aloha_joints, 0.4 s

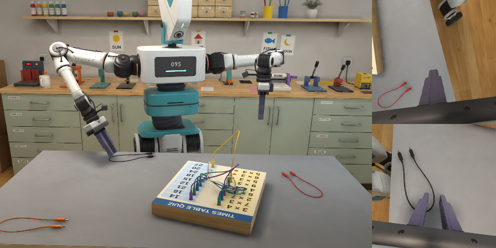R joints 52 113 -103 135 -78 23 -62, 226 -324 49, 27 45 -85, 86 -51 0, 27. L joints 115 79 -108 121 -82 93 -72, 360 356 211, 0 0 -100, -91 42 0, 0. Torso joints 377. Base. Camera 1744 -385 660, -92 25 -30, 26 97 1
[2.012, 1.371, -1.884, 2.117, -1.438, 1.631, -1.263, 0.00, 0.913, 1.973, -1.794, 2.348, -1.366, 0.405, -1.078, 0.21, 0.377, 0.000, 0.000, 0.000]

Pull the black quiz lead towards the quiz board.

[2.012, 1.371, -1.884, 2.116, -1.438, 1.631, -1.264, 0.00, 0.858, 1.847, -1.824, 2.285, -1.499, 0.308, -0.963, 0.21, 0.377, 0.000, 0.000, 0.000]
